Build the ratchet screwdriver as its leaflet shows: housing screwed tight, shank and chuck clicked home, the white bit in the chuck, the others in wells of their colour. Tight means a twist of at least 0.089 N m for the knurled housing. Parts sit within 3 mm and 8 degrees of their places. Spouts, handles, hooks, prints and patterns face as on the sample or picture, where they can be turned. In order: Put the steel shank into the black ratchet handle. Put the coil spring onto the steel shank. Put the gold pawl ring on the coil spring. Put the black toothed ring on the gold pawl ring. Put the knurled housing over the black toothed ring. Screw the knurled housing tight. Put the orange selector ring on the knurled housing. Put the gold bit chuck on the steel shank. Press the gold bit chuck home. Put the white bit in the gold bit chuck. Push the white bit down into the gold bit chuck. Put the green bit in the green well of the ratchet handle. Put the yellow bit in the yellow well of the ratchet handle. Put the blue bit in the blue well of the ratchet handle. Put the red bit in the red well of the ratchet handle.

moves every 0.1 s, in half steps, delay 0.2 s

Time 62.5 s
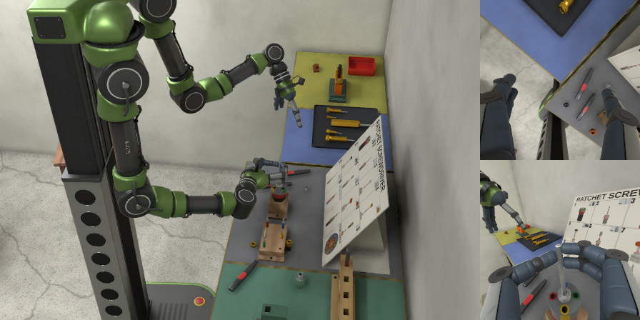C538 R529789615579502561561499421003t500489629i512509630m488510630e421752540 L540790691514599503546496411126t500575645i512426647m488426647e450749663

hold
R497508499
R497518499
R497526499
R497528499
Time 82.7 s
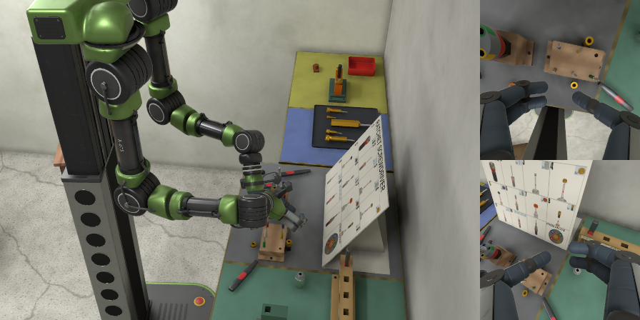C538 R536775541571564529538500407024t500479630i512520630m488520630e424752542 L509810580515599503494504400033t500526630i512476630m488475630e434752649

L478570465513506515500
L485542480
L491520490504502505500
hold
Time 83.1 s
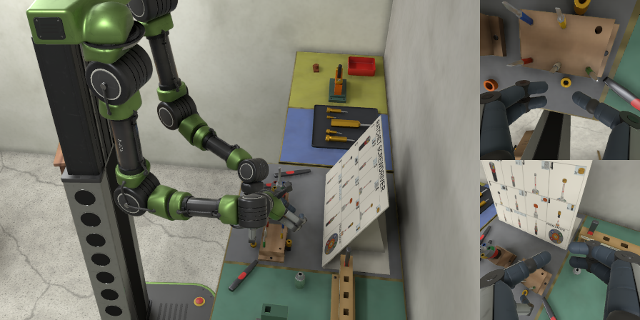C538 R535775541571564529538500407024t500479630i512520630m488520630e424752542 L505826572504599515488515402033t500526630i512476630m488475630e443750639

hold
hold
hold
L501514504
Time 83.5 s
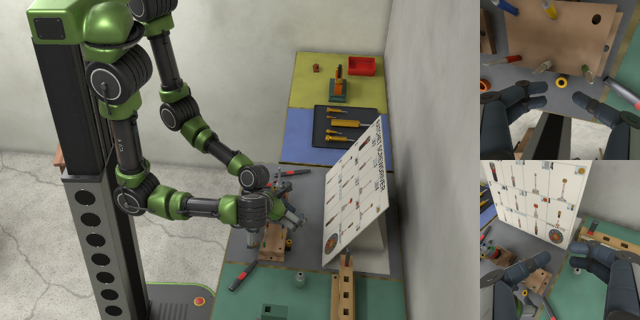C538 R535775541571564529538500407024t500479630i512520630m488520630e423752542 L504829571502599516487517402033t500526630i512476630m488475630e445749637

L503528503499500498500
L501542504
L501544502
L499540503
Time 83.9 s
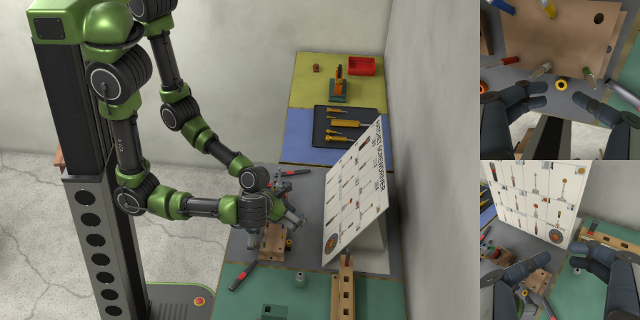C538 R535775541571564529538500407024t500479630i512520630m488520630e424752542 L504831571502599516487516402033t500526630i512476630m488475630e445749637

L499530503
L499518503
hold
L499506503
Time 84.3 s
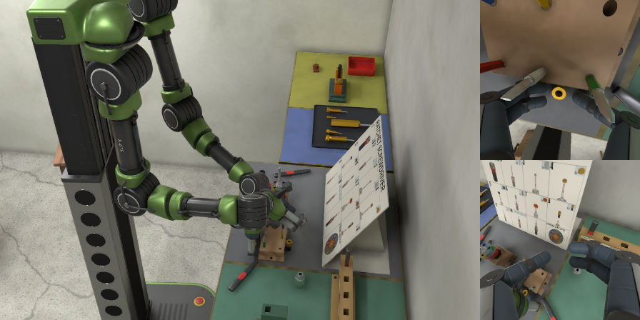C538 R535775541571564529538500407024t500479630i512520630m488520630e424752542 L504837571502599516487516402032t500525629i512476630m488475630e447749635

Lt500502501
hold
Lt500503502
Lt500498502i500504500m500504500
Lt500497501i500505500m500505500
Lt500497501i500505500
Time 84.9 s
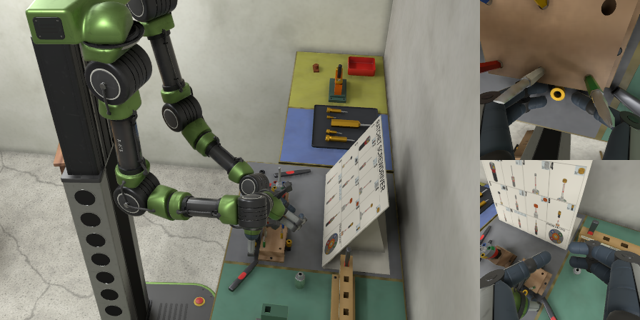C538 R535775541571564529538500407024t500479630i512520630m488520630e424752542 L504838571502599516487516402031t500524628i512476630m488475630e447749635

Lt500496501i500505500m500505500
Lt500496501i500505500m500505500
Lt500496501i500505500m500505500
Lt500496501i500505500m500505500
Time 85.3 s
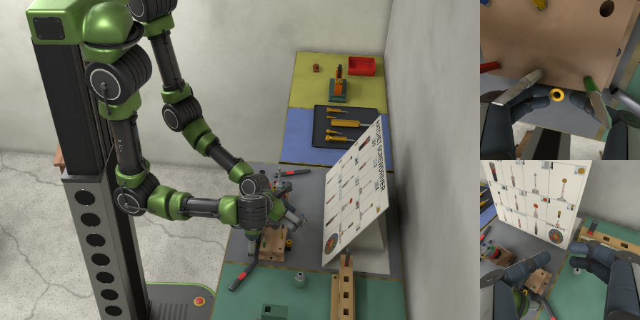C538 R535775541571564529538500407024t500479630i512520630m488520630e424752542 L504838570502599516487516402023t500520628i512481630m488480630e447749635

Lt500496501i500505500m500505500
Lt500496501i500505500m500505500
Lt500501500i500501500m500501500
Lt500498499i500501499m500501499
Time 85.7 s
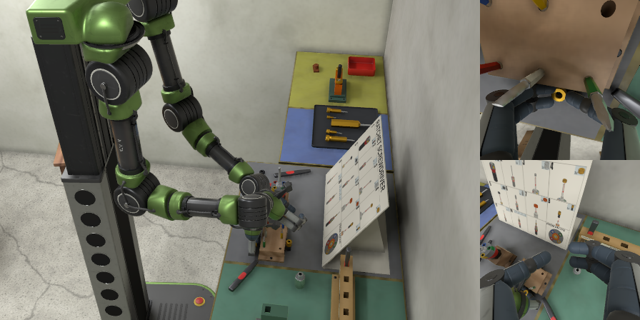C538 R535775541571564529538500407024t500479630i512520630m488520630e424752542 L504838570502599516487516402012t500516629i512487631m488485631e447749635

Lt500497498i500502498m500502498
hold
Li500503499m500503499
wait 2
L497494503
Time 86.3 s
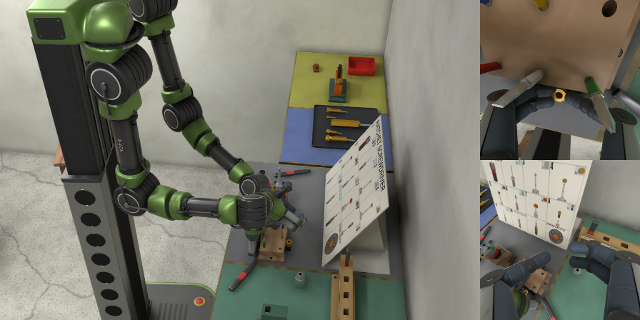C538 R535775541571564529538500407024t500479630i512520630m488520630e424752542 L504838571502599516487516402011t500515628i512487631m488486631e447749635

L497488503
L497480503
L499474503
hold
hold
